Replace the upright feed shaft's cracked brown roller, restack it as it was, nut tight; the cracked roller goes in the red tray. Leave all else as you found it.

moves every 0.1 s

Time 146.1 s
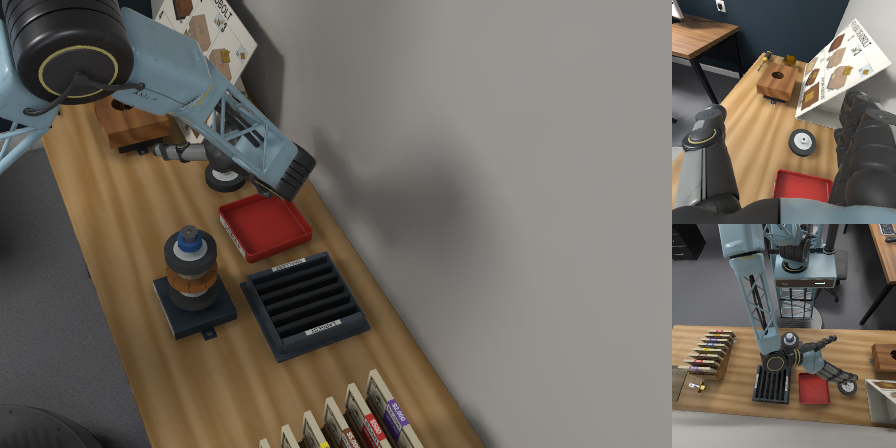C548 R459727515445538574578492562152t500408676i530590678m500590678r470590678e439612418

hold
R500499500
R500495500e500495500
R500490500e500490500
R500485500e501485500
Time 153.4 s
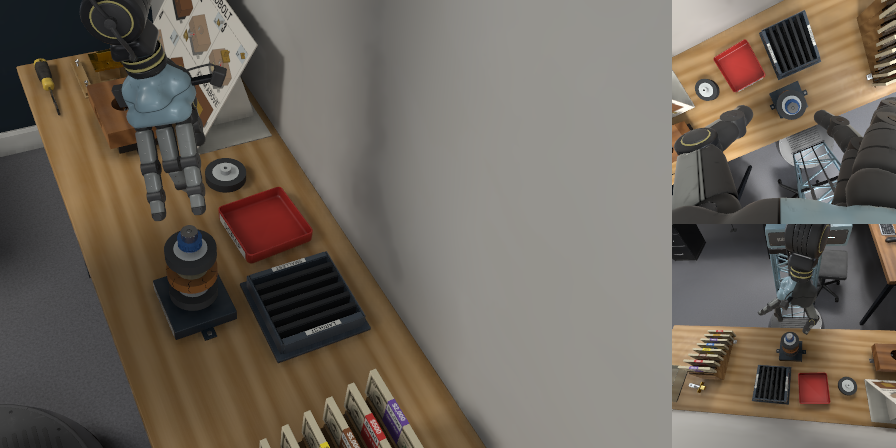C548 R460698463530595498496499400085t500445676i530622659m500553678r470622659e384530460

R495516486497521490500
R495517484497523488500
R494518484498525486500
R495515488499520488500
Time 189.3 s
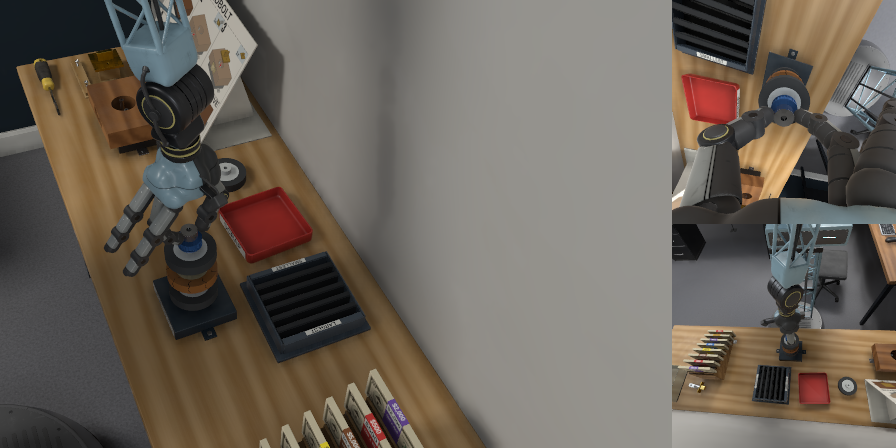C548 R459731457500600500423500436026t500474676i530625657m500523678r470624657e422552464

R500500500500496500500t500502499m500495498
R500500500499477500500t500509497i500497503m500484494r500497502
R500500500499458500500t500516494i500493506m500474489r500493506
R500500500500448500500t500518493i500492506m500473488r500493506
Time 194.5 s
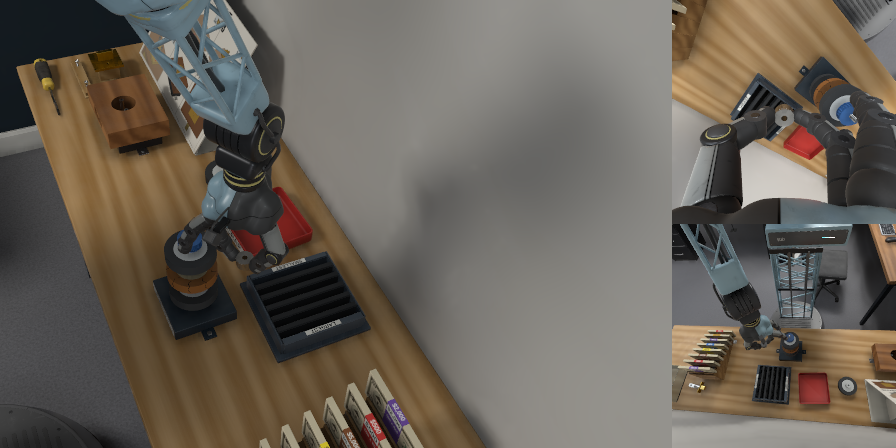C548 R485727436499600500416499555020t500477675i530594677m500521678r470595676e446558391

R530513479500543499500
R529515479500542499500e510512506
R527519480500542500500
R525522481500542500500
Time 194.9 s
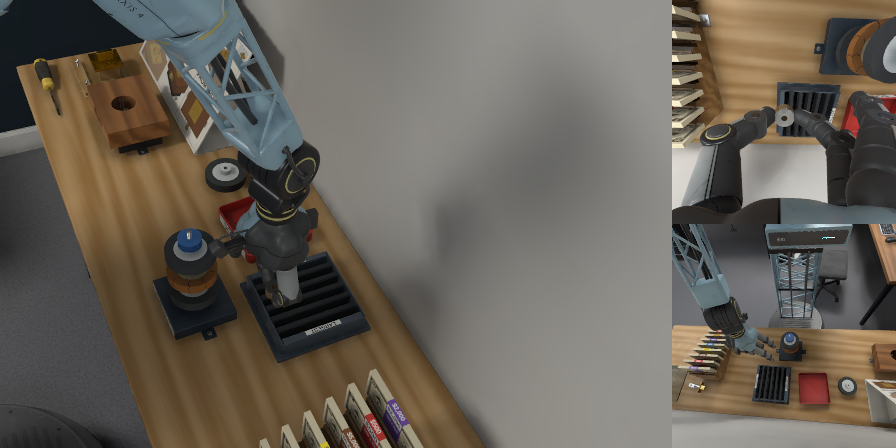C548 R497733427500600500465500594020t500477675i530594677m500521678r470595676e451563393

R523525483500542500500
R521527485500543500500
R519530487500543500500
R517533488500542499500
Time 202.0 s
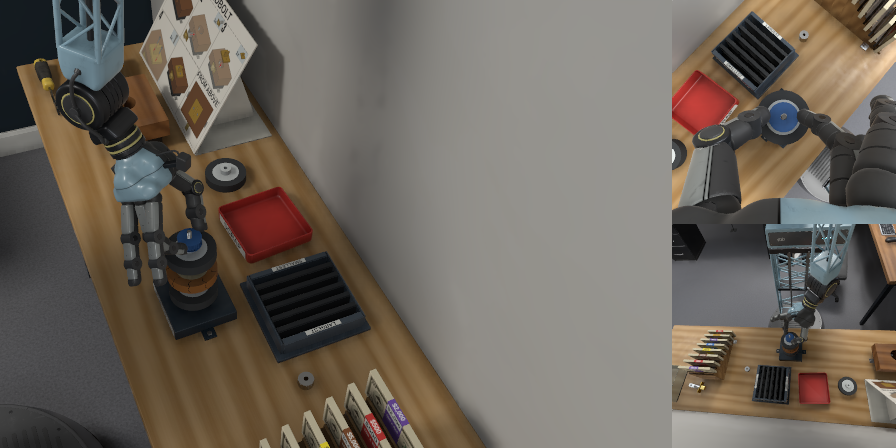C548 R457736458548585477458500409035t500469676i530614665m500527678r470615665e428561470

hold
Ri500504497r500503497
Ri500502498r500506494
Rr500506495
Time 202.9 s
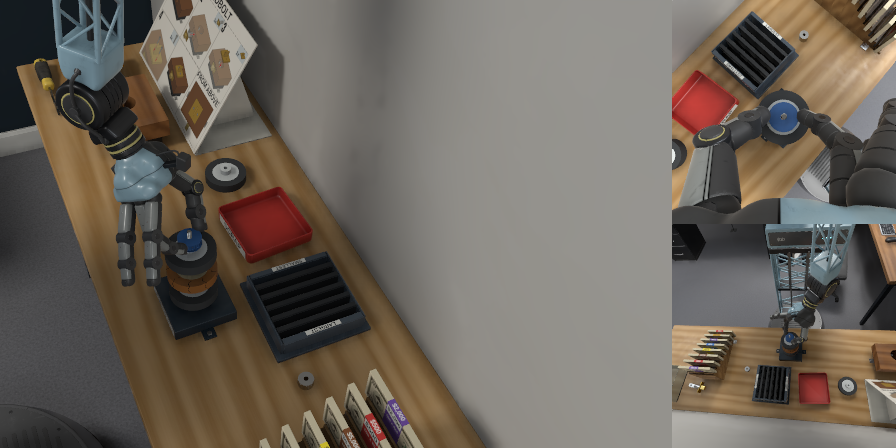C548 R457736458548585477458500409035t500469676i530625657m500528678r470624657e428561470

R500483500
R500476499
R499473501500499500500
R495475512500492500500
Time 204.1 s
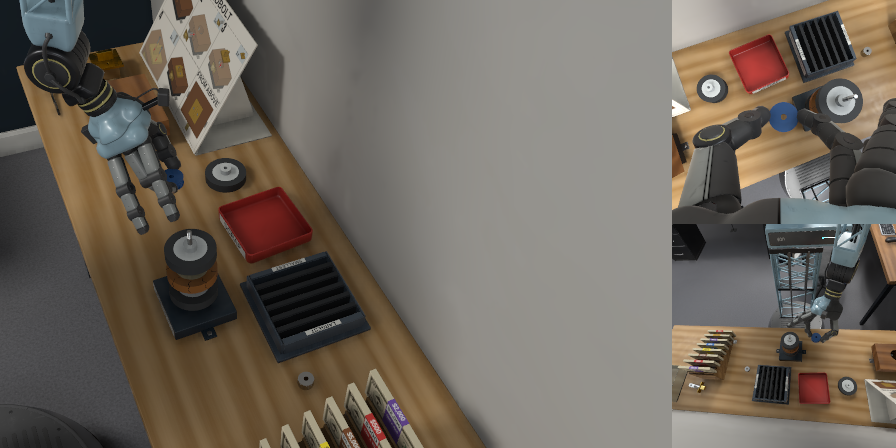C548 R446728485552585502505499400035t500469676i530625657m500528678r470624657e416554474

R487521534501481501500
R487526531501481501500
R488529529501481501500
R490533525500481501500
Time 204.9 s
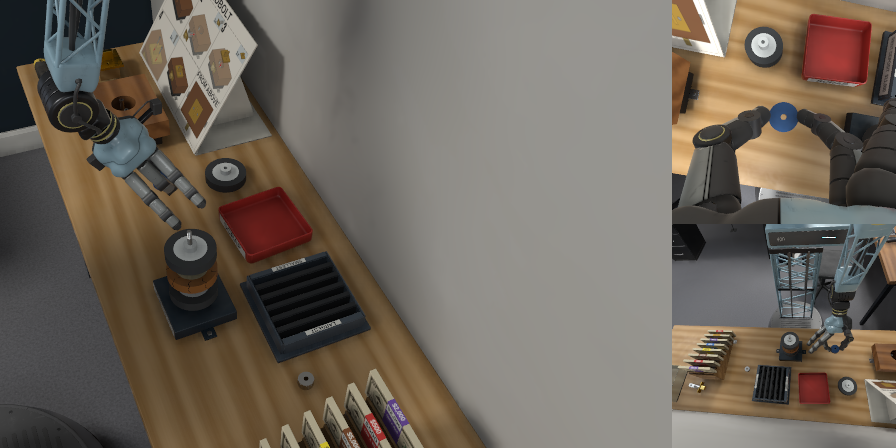C548 R437756509541587529559499419035t500469676i530625657m500528678r470624657e430581488

R499543506500482501500
R500542503500484500500
R501539501501487500500
R500531499501492501500
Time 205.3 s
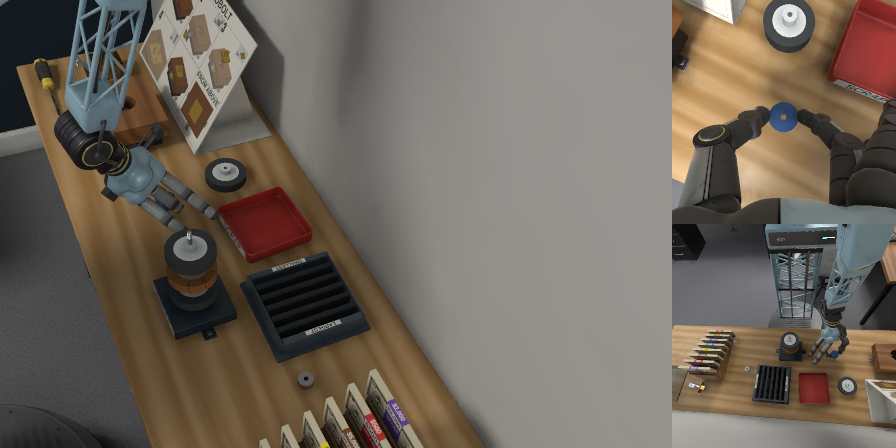C548 R437771512533587537575499434035t500469676i530625657m500528678r470624657e440599489

R501521498
R500511499500500500500
hold
hold
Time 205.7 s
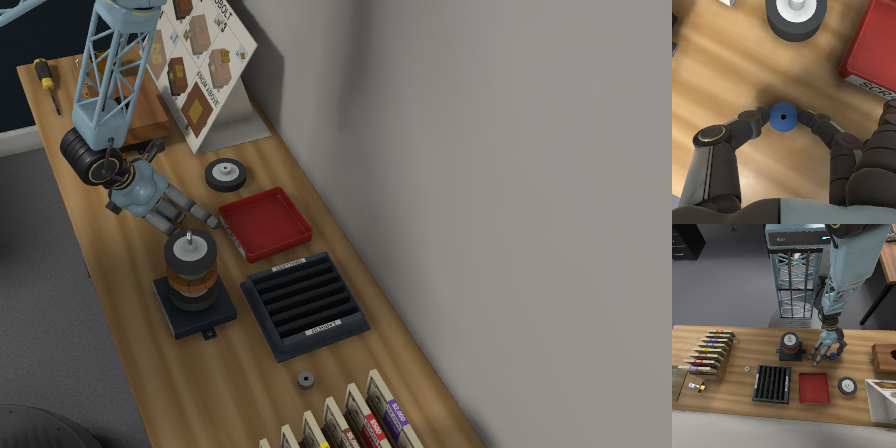C548 R436779511531587539578500438035t500469676i530625657m500528678r470624657e442606489

hold
hold
R500502500t500509498i500501499m500486496r500499501
R500504500t500503499m500495499r500500501
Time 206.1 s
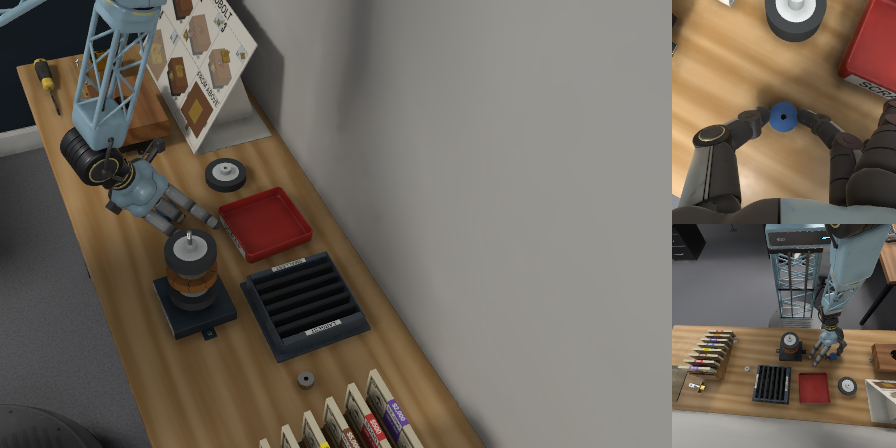C548 R437779511531587539578500437035t500469676i530625657m500528678r470624657e442606489

Rt500499500i500499500m500501500r500501500
Ri500499501r500500499
Rt500499500m500501500r500499500
R500498499t500499500
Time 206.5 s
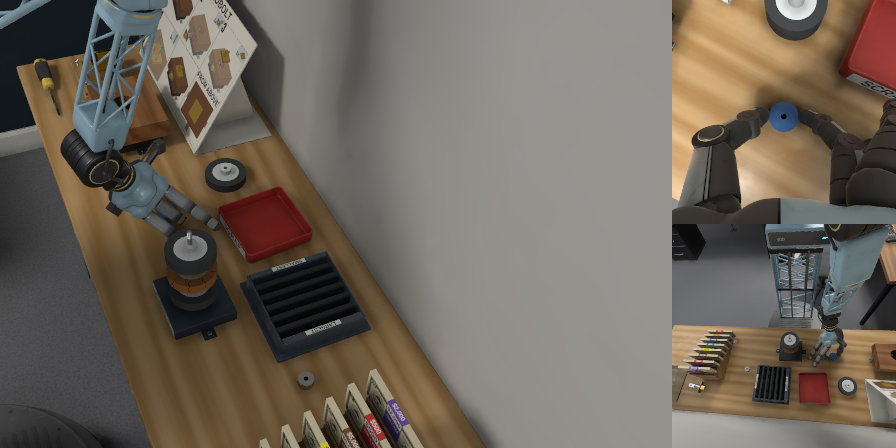C548 R437780511531587539578500437039t500468676i530625657m500530678r470624657e442607489

R500490499t500497500m500502500e496489500
R500480500500501500500t500493500m500507500e493478498
R500469500500506500500t500490500m500511500e487467498
R500461498500512500500t500488500m500512500
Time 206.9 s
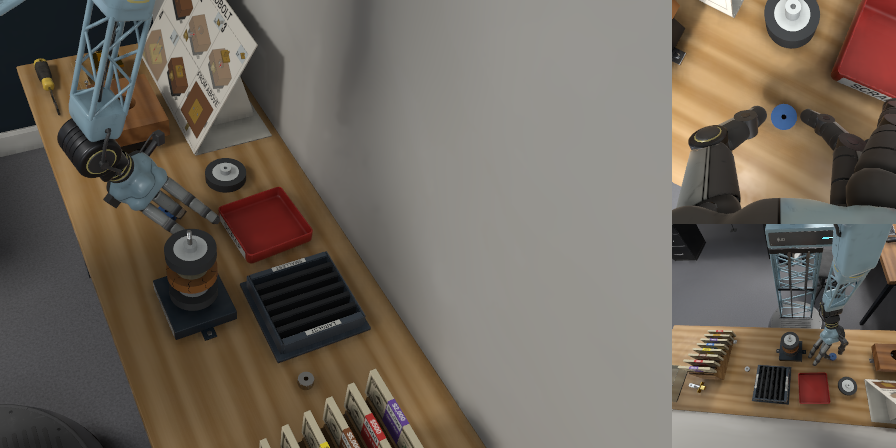C548 R437773511532587537576500435050t500462676i530624657m500535678r470624657e440599488

R501457497500517499500t500488500m500512500
R501456495500518499500t500488500m500511500r500500501
R503457491500519499500t500487500m500512500
R505459487500519500500t500487500m500512500r500500501e472456493
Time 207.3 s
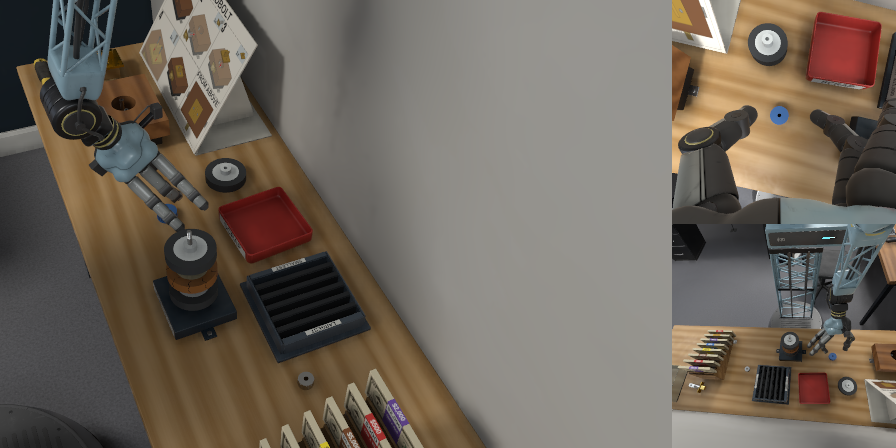C548 R438754509542586528557500418076t500449676i530624657m500549679r470625656e430580486

R506461483500519500500t500487500m500512500e473458491
R507463480500519499500t500489500m500510500
R511466475499519499500t500493500
R513471471499519499500r500501499
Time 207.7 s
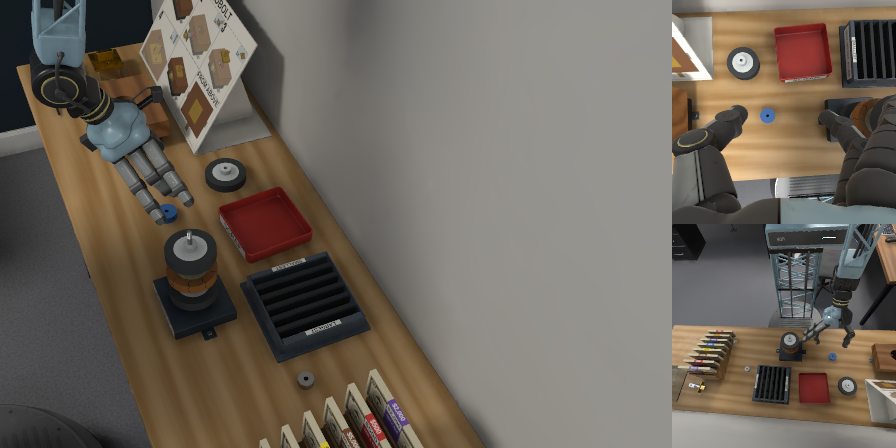C548 R440740502548586518535500406099t500438676i530624657m500560679r470624658e420563481

R514476467500519499500
R515480464500519499500
R517484463499519499500r500502498
R517488461499519500500
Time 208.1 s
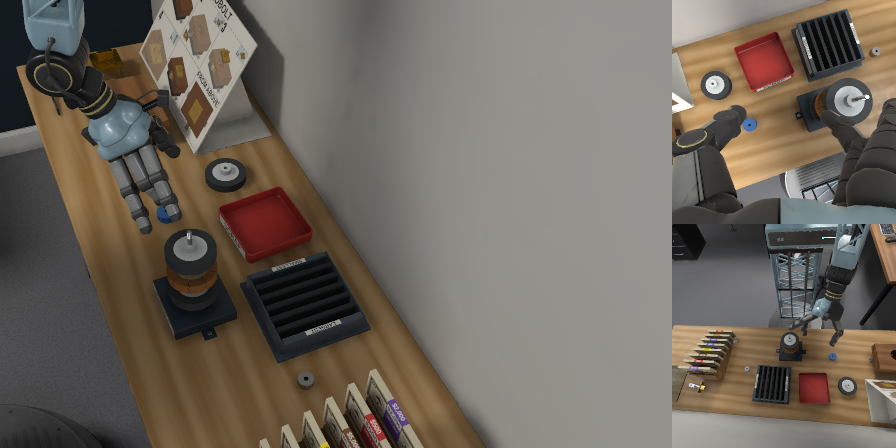C548 R446730487552586504508500400103t500436676i530624657m500562679r470623659e417554473

R517490461500519500500
R517490461500519499500
R517491461499519499500
R516496462499519499500
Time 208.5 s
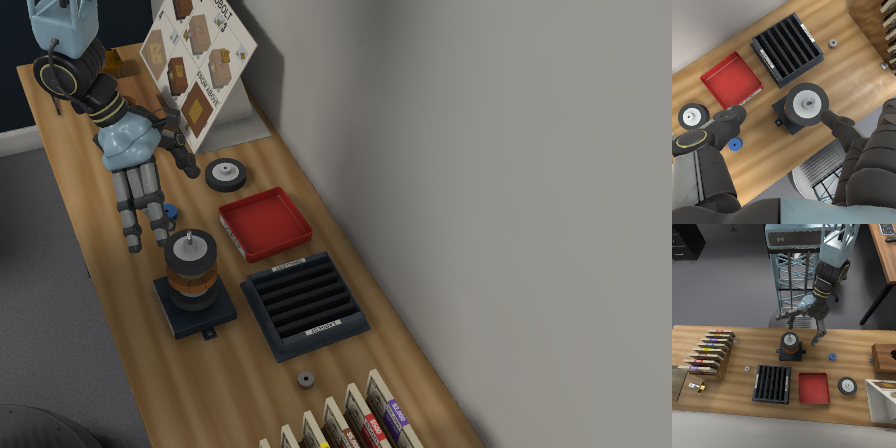C548 R453725468551585488477500403103t500435676i530624657m500562679r470623659e418550467

R514509468500517499500
R511523476500515500500
R507534487499509500500
R503538497
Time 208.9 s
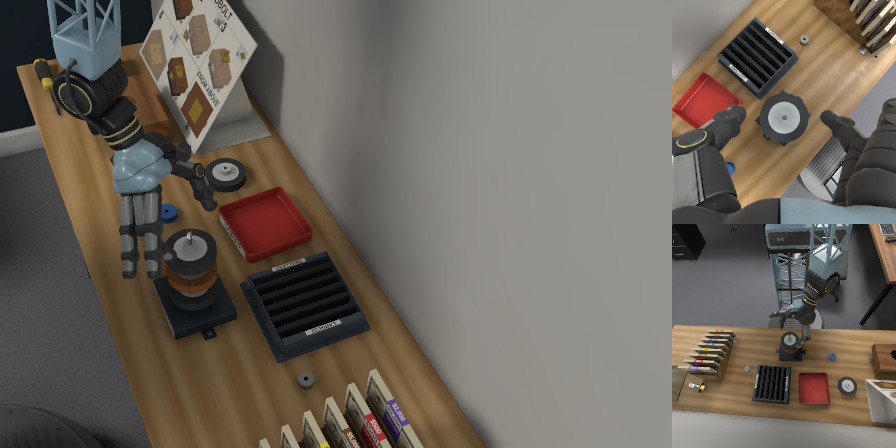C548 R458733458548585478458500409103t500435676i530624657m500562679r470623659e427558467

R500532500e520534517
R499522500
R499511500
hold
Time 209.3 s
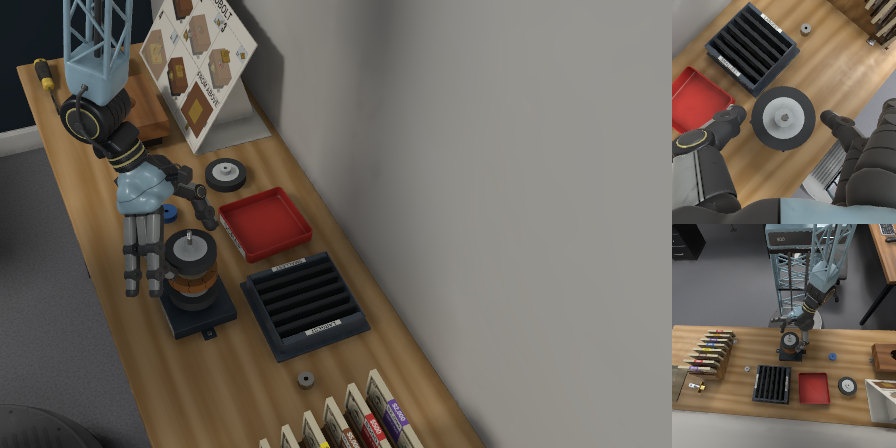C548 R458743457548585477458500409103t500435676i530624657m500562679r470623659e433569473

hold
hold
R499501500t500502500r500502498
R499502500t500505500m500496500
hold
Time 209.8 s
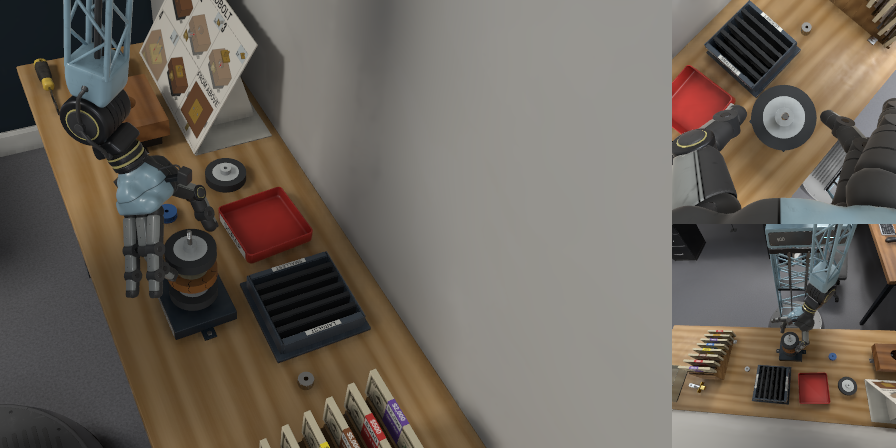C548 R457744458548585477458500409102t500437676i530624657m500562679r470622659e434569473

hold
Rm500496500
Rt500502500m500496500
hold
Rt500503500m500496500
Rt500503500m500496500
Rt500503500m500496500
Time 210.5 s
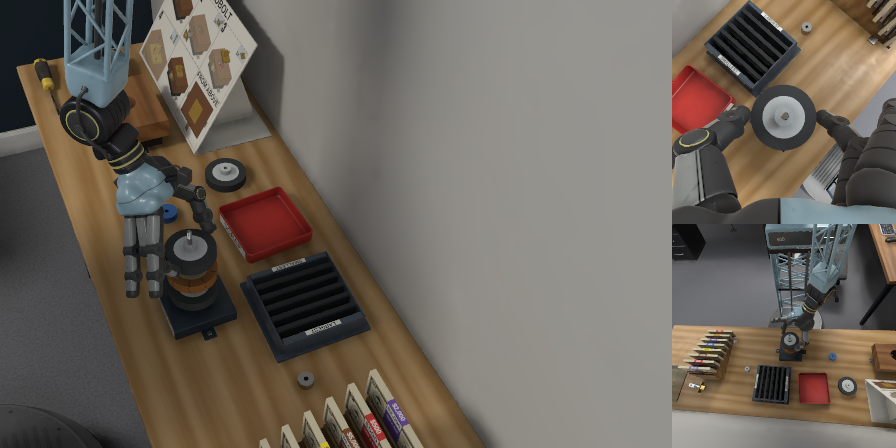C548 R457744458548585477458500409088t500443676i530624657m500554679r470622660e434569473

Rt500503500m500500499
Rt500503500
Rt500503500
Rt500502500m500495500
Rt500504500i500502498m500490500
hold
Rt500504500
hold
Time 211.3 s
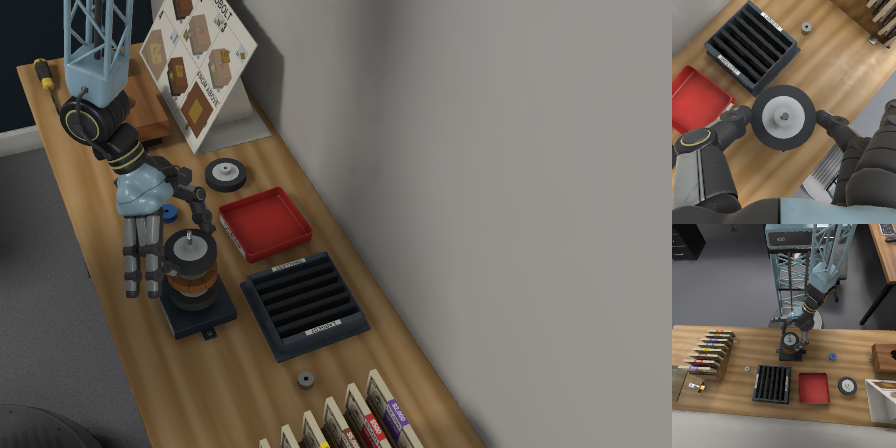C548 R457744457548585477458500409085t500444676i530626656m500552678r470622660e434569473

hold
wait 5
R500487500
R500472500
R499458500
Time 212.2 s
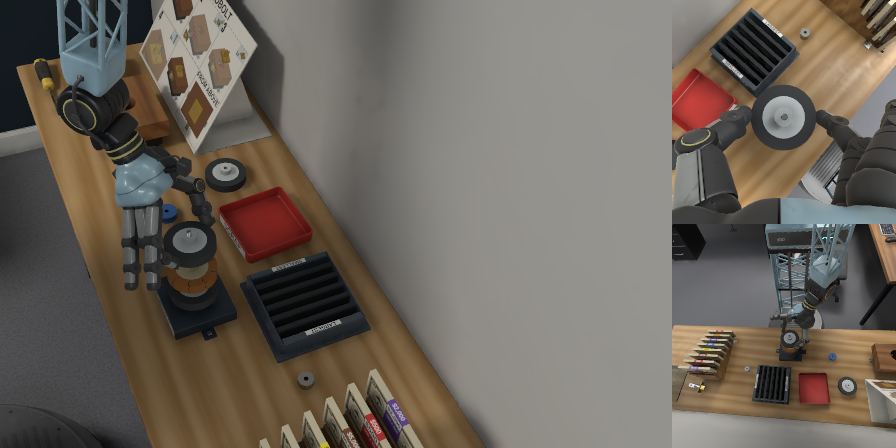C548 R457739458548585477458500409085t500445676i530626655m500553678r470622660e430564471

R500453498
R508462487500497500500
R516478472500493501500
R524495462500491501500
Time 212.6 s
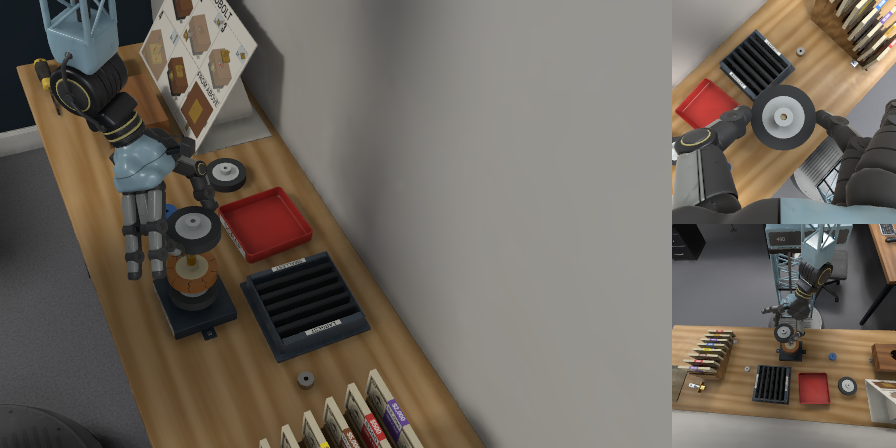C548 R462723450549585481464500407085t500444676i530626655m500552678r470622660e422549459

R526508459500491501500
R525517460500491501500
R523522461500491500500
R522526462501491500500
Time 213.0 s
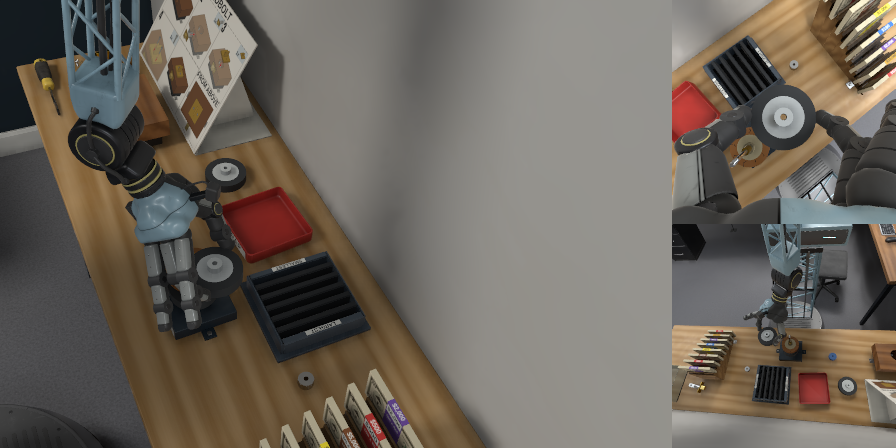C548 R471731433550586487477499403085t500444676i530626655m500552678r470622660e437554444

R521531465501491501500
R519536470501491501500
R516540474500491500500
R513543479500491500500
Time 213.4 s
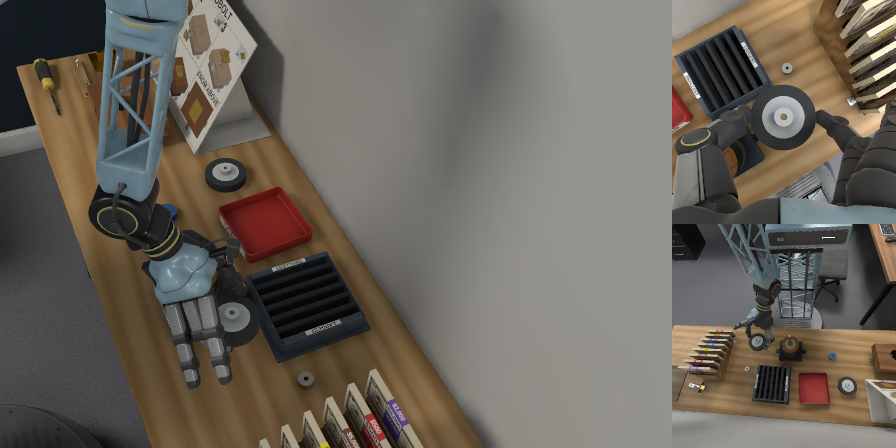C548 R479747421550586494490499400085t500444676i530626655m500552678r470622660e454569428

R510546483500491500500
R508548488501491500500e531551482
R505549492501491501500e527551486
R503545496500493501500e521547490
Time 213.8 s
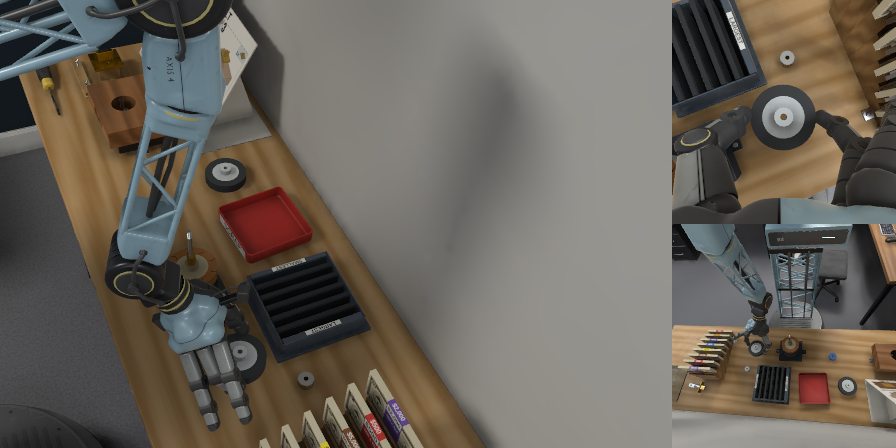C548 R481767416549587502503500400085t500444676i530626655m500552678r470622660e467590419

R501538498500495500500e516541494
R500529500
R499520500
R500510500500500500500
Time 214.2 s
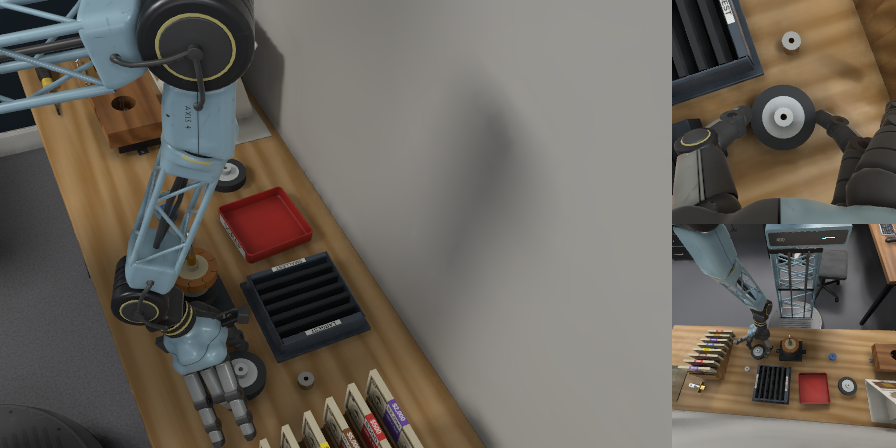C548 R481779416549587503507500400085t500444676i530626655m500552678r470622660e473604417

hold
hold
hold
R500502500t500503500m500494500
R500503500t500501500m500498500r500501499
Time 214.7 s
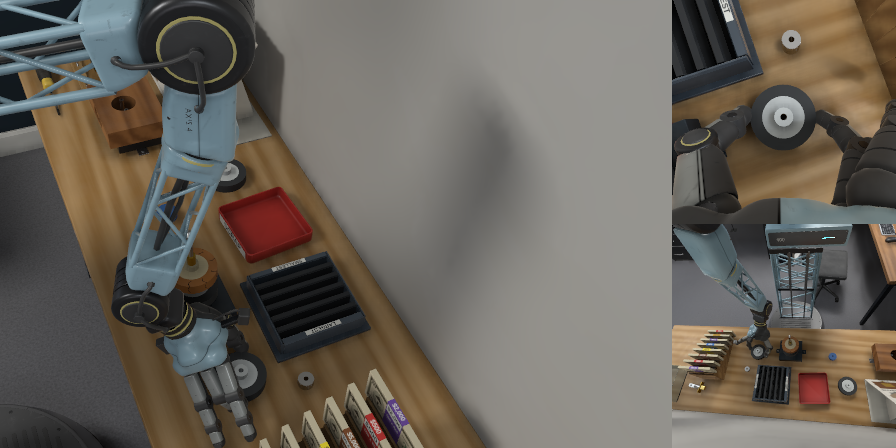C548 R481779416549587503507500400085t500444676i530626655m500552678r470622660e473605417

R499503500t500499500m500501500r500501500
hold
Rt500499500m500501500r500501499
R500498500t500499500m500501500r500501500
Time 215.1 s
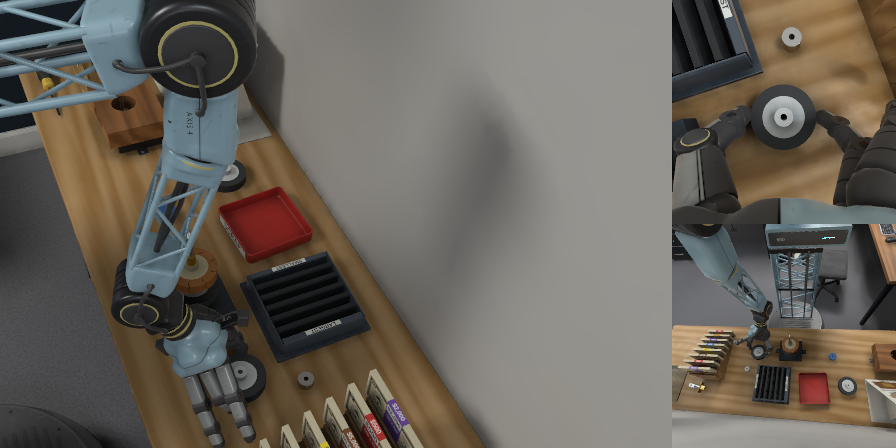C548 R481780416549587503507500400087t500443676i530626655m500554678r470622660e473606417

R500494500t500497500m500503500r500498502
R500490500t500493500m500507500r500501500
R500488500t500492500i500499501m500508500r500501499
R500488500t500494500r500503497
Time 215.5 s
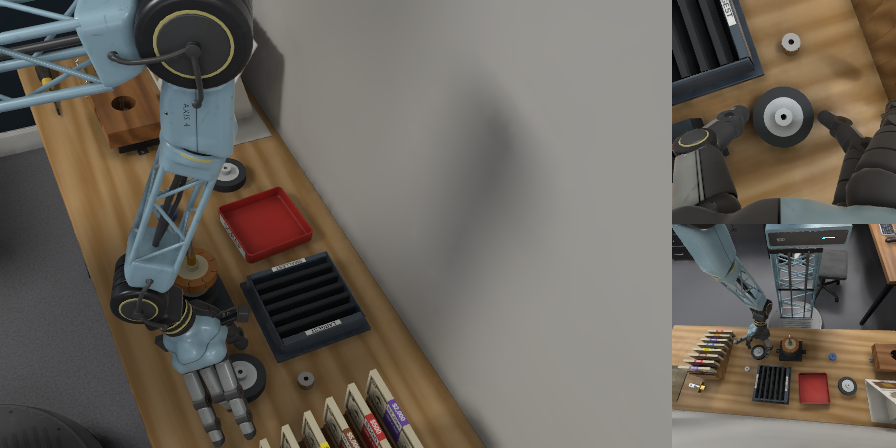C548 R481776416549587503507500400098t500438676i530626655m500559678r470622660e472602417

R500492500
Ri500499501r500502498
hold
hold
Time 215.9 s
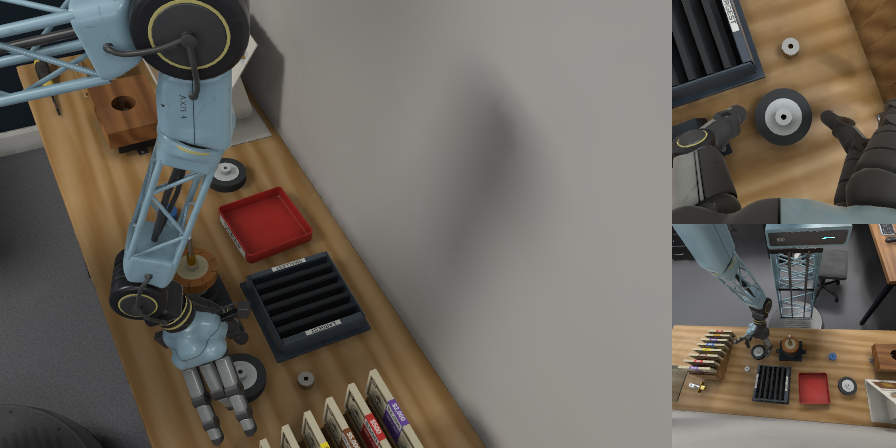C548 R481774416549587503507500400103t500436676i530625657m500562678r470624657e471600417

R500487500t500503500m500499500
R499474500500501500500t500506500m500495500
R498465502500503500500t500510500m500492500
R496464506500506500500t500510500m500489500e482462514
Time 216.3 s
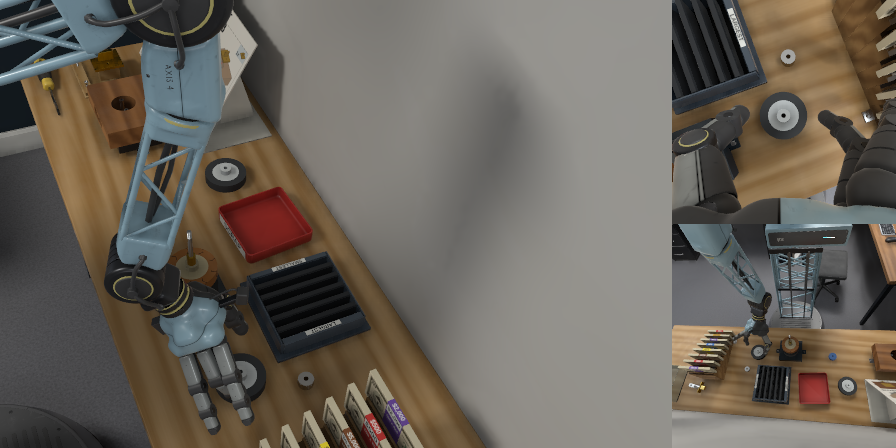C548 R481765416549587502505500400095t500440676i530625657m500559678r470625657e468591417

R494464511500508499500t500508500m500488500
R491465515499508499500t500506500m500488500
R488467519499508499500t500505500m500488500
R487470522500508500500t500506500m500488500
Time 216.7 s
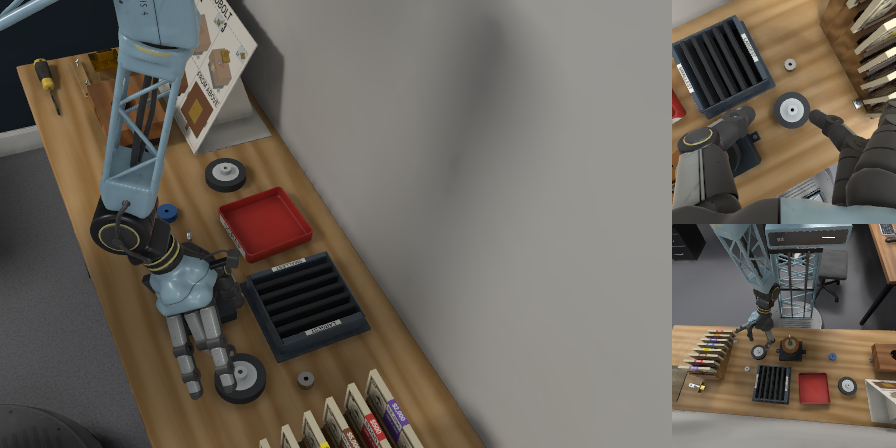C548 R477749423550586495491500400071t500449676i530625657m500543678r470625657e459575427

R485473524500508500500t500508500m500488500
R484475525500508499500t500510500m500488500
R483477527499508499500t500512500m500488500
R483478529499508499500t500512500m500495500e468478538
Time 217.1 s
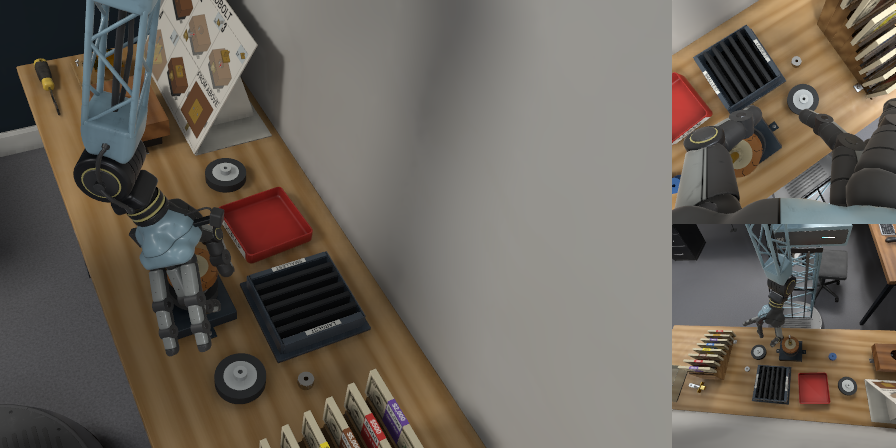C548 R471738434550586489480500402047t500459676i530625657m500529678r470625657e448564439

R482479529500508500500t500513500m500495500e466478536
R482480529500509500500t500505499e465479533
R483480529499509499500t500504499i500498502m500491498r500498502
R483481529499508499500t500502500i500499500m500498500r500500501
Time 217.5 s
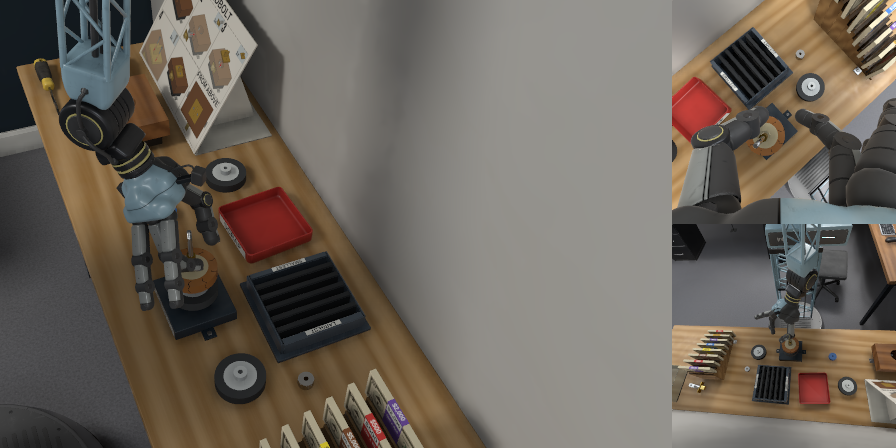C548 R464731445549585484469500405035t500467676i530625657m500526678r470625657e434555453

R481485531500508500500t500505500i500500499
R482492529500508500500t500506499i500499501m500494499r500498501
R488510521499506500500t500501500i500502499m500502500r500500499
R494528511499503500500t500501500m500501500r500501499
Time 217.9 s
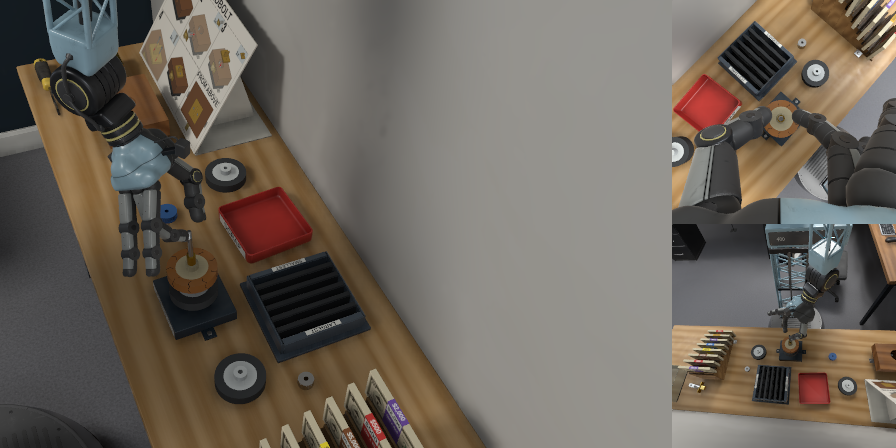C548 R457730457548585478458500409028t500471676i530625657m500522677r470620661e424553464

R499537504500501500500t500501501m500504501r500503497
R500536500t500501500r500503497
R500530500r500505496
R500524500m500501500r500503497
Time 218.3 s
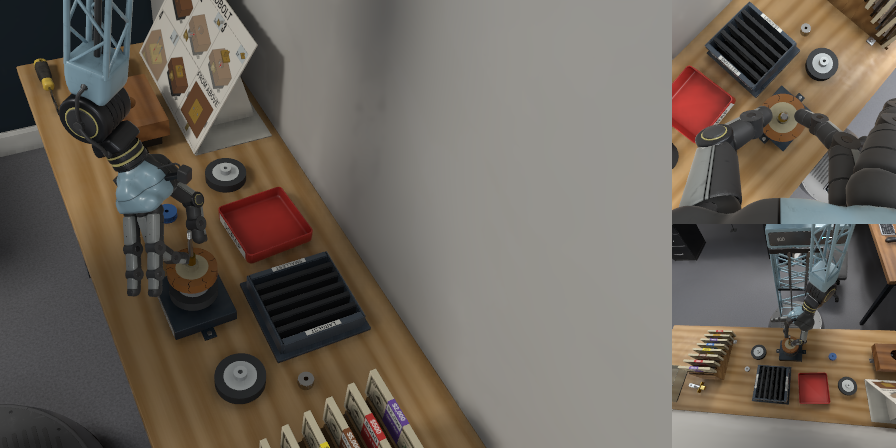C548 R457743457548585477458499409030t500472676i530625657m500525678r470619662e434568471

R500518500
R500513500r500505496
R499506500r500503497
R499502500
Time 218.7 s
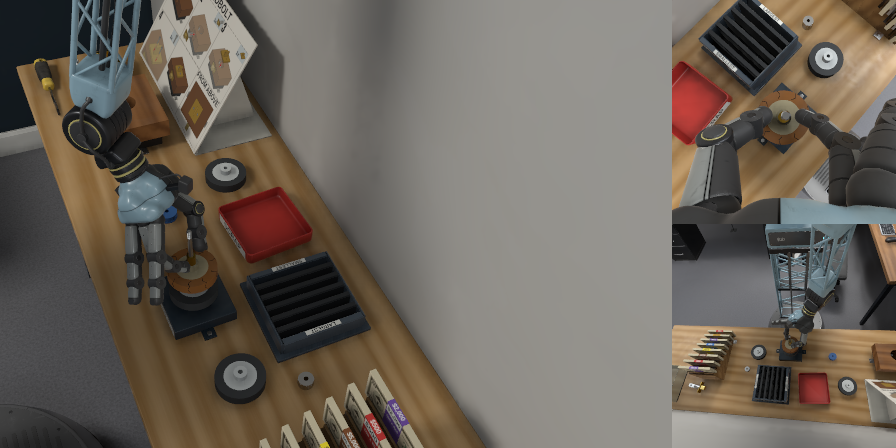C548 R457749458548585477458500409030t500472676i530625657m500525678r470620661e438574473

Rr500505496
Rr500503497
Rt500501500m500498500r500506495
R500501500t500505500m500495500
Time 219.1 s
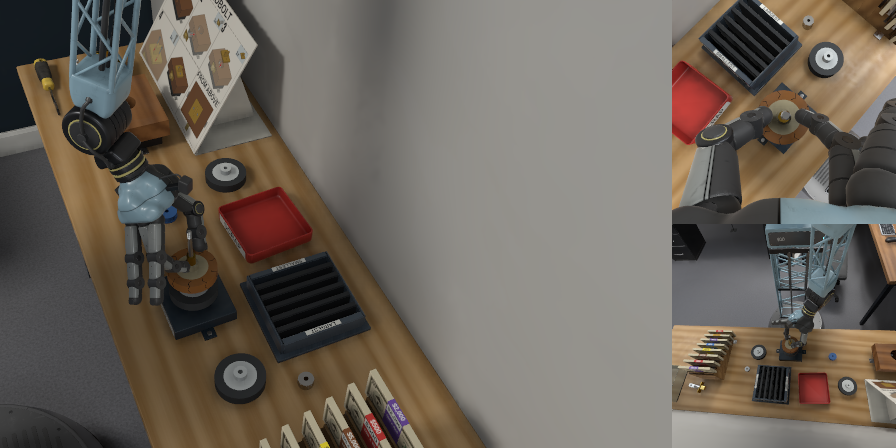C548 R457749458548585478458500409030t500472676i530625657m500525678r470620661e438574473

hold
R501501500500501500500m500495500
Rt500505500m500495500
R500500500t500505500m500495500
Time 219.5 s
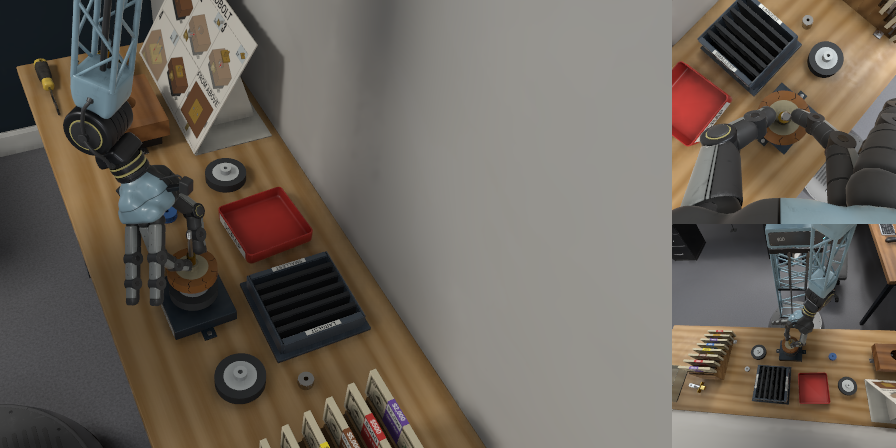C548 R457749457548585477457500410018t500478676i530625657m500519678r470624658e438575473

Rm500495500
Rt500505500m500495500
Rt500499500m500499500
Rt500503499i500498501m500493497r500499500
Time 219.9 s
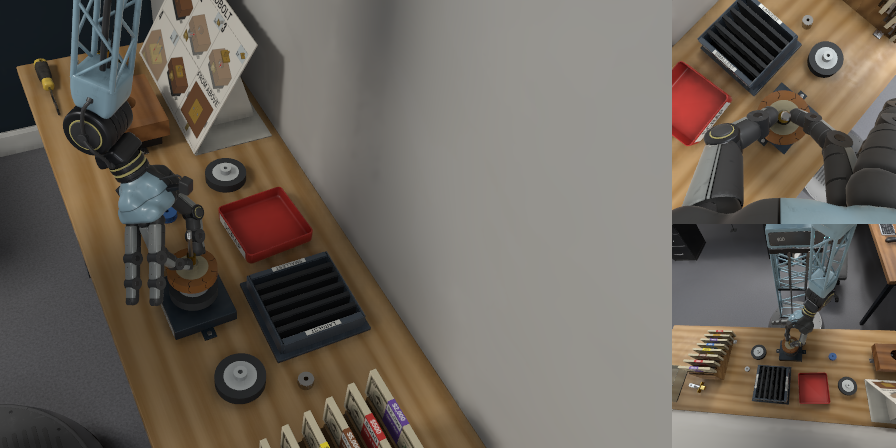C548 R457749457548585477457500410013t500480676i530625657m500517679r470624658e438575473

Rt500507497i500495505m500488494r500495504
Rt500510496i500492507m500484493r500492507
Ri500492506r500492506
Rt500510497i500492506m500484494r500494505
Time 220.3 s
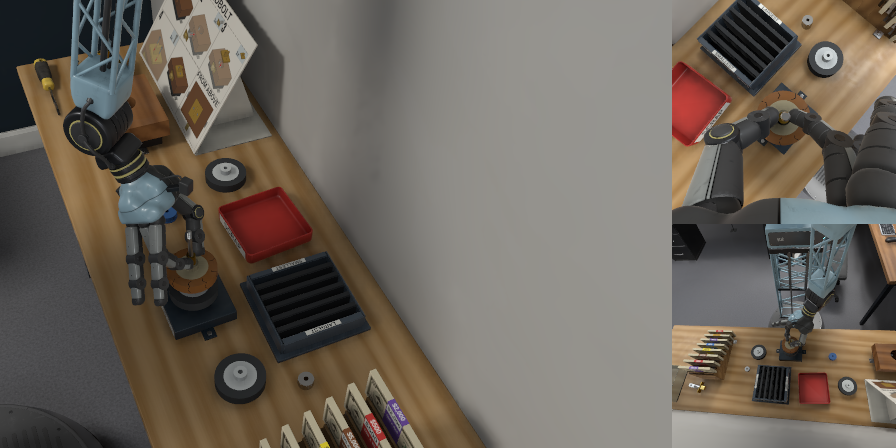C548 R457749457548585477457500410010t500482675i530616664m500515678r470614666e438575473

Ri500492506r500494504
Ri500507495m500484493r500503498
Rt500509496i500507495
Ri500505496m500483493
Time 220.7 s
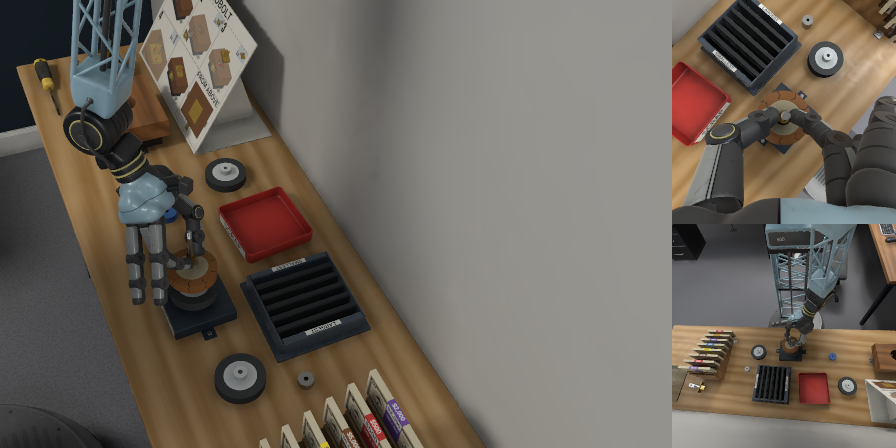C548 R457749457548585477457500410010t500482675i530619662m500515678r470615665e438575473

Ri500503498r500503498
Ri500503498r500503498
hold
Ri500502498r500503498
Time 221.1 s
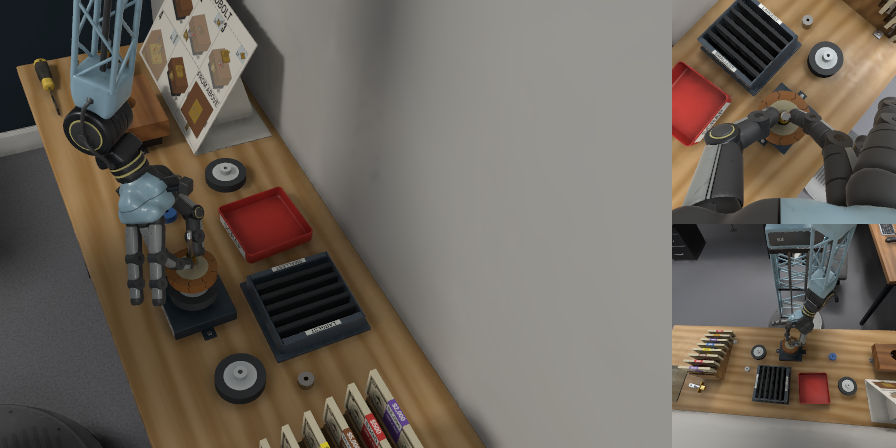C548 R457749457548585477457500410010t500482675i530621660m500515678r470617663e438575473

hold
hold
hold
R500489500
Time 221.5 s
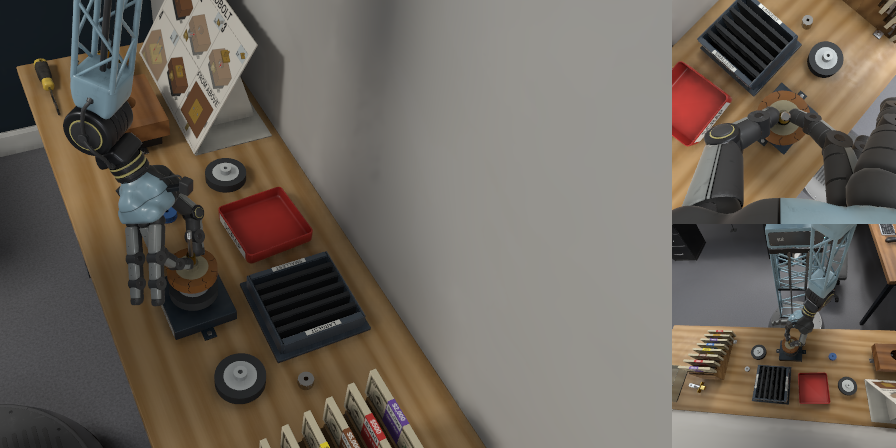C548 R457749457548585477457500410010t500482675i530623659m500515678r470617664e438575473

R499478500
R499468500
R499463500
R499458500e467457486
